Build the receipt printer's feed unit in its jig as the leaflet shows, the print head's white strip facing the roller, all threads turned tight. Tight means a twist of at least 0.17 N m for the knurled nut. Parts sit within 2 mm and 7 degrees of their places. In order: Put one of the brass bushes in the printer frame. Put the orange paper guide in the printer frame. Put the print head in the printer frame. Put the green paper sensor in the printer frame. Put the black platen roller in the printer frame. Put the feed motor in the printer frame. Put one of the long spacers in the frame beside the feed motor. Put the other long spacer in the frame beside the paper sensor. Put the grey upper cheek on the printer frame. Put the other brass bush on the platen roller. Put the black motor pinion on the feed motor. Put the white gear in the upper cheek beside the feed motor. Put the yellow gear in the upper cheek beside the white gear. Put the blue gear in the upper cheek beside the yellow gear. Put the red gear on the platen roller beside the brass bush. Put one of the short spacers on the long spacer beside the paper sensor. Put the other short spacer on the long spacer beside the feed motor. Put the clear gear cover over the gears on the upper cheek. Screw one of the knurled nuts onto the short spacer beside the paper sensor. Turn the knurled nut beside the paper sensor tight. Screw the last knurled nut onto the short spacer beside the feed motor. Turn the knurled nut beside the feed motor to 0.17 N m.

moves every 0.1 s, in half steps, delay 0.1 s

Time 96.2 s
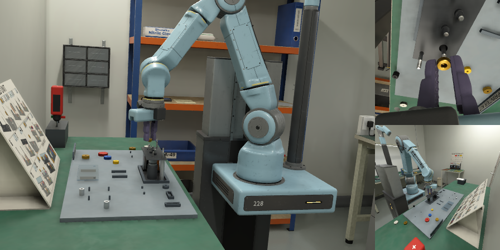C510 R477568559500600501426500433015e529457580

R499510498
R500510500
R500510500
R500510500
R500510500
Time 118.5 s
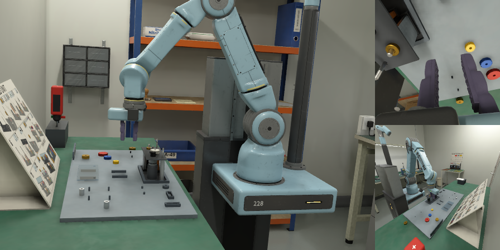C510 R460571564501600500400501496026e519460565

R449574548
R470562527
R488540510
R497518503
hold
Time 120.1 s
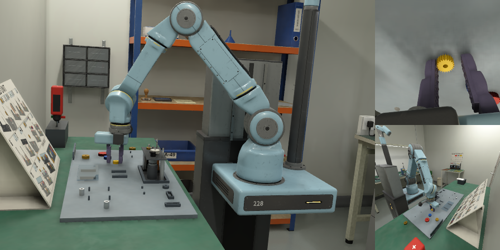C510 R451591573500600500400500495026e498474570

R500500500500502500483
hold
R500500500500500500500
hold
hold
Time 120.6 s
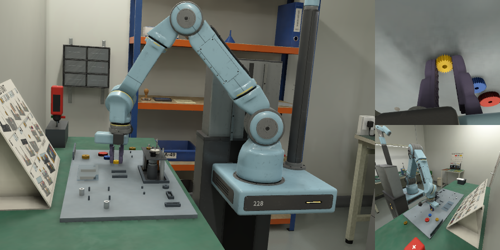C510 R451591573500600500400500496016e498474570

hold
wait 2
R505480496500498500500
R511458491500494500500
R528438474500486500500
R545430460500476500500
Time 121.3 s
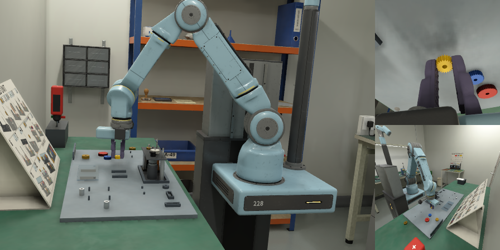C510 R452585572500600500400500493016e502471569

R556422451500472500500
R559424452502470499500
R565434444500466497500
R570450440499464498500
R568472441499464498500
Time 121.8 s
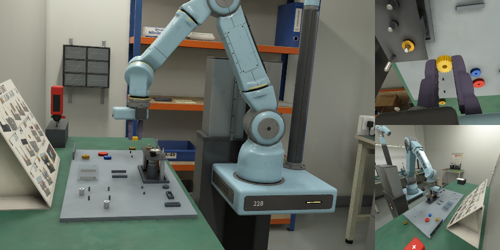C510 R468566557500600501406500465016e523458565

R563494448502468499500
R543514464500478500500
R520524481499490498500
R508518494
hold
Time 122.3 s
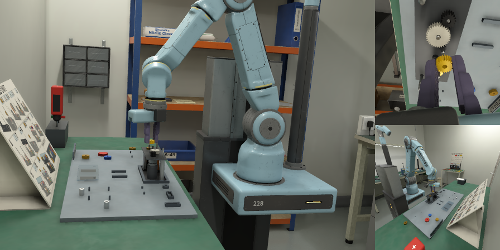C510 R480567548501600501416501447016e532455563

R500500500
hold
hold
hold
R500502500
R500508500
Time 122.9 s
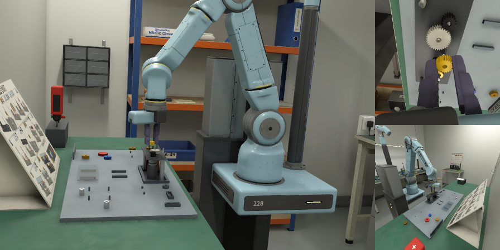C510 R480567547501600500415501447016e531455562

R501512502
R500512500
R500510500
R500508500
R500508500
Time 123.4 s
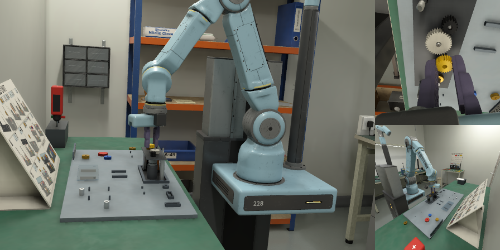C510 R480570547501600500415501447016e529456562

R500510500
R500512500
R500510500
R500506500
hold
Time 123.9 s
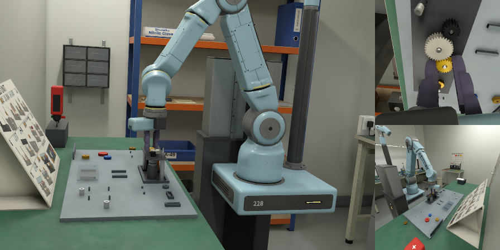C510 R480572547501600500415501447016e527457562

hold
R500500500
hold
hold
hold
R500500500500500500510
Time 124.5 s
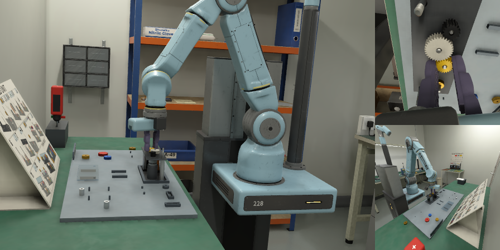C510 R480572548501600500415501447016e527457562

R500500500500500500505
hold
hold
hold
R500498500
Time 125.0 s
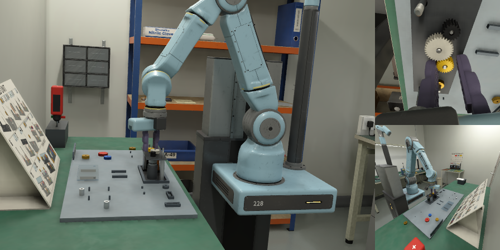C510 R480572548501600500415501447021e527457562

R501488502
R500470503
R492458509500502500500
R473458527500506500500
R451470548500512500512
